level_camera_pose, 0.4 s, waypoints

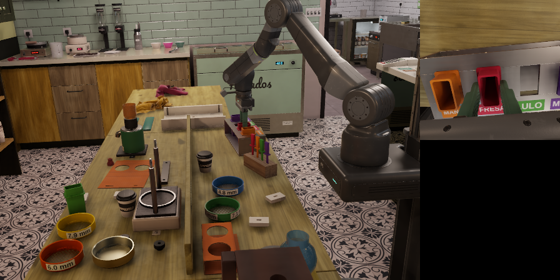R 125 553 1722, -1 100 0, -17 -1 99, 29. Base. Camera 657, -1 34 94, 100 4 0
R531638681499600500483499599029 B500500500

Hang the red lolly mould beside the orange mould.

R531638681500600500483500599045
